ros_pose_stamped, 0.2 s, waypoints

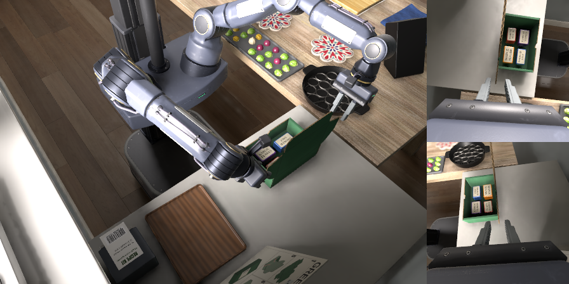R 636 -59 183, 2 62 -79, 100 -4 -1, 31. L 636 258 196, 1 -32 -95, -100 -4 0, 30. Base. Camera 957 -467 1034, -46 34 -82, 61 79 -1
right_pose: {position: {x: 0.6356, y: -0.0592, z: 0.1827}, orientation: {x: -0.681, y: -0.656, z: -0.232, w: 0.228}}
right_gripper: {position: 0.0305}
left_pose: {position: {x: 0.6356, y: 0.2577, z: 0.1961}, orientation: {x: 0.711, y: -0.685, z: 0.115, w: 0.113}}
left_gripper: {position: 0.0305}
base: {forward: 0.0000, left: 0.0000, turn_left: 0.000}

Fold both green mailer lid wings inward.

right_pose: {position: {x: 0.6382, y: -0.0398, z: 0.1545}, orientation: {x: -0.682, y: -0.655, z: -0.229, w: 0.231}}
left_pose: {position: {x: 0.6383, y: 0.2494, z: 0.1669}, orientation: {x: 0.704, y: -0.693, z: 0.105, w: 0.116}}
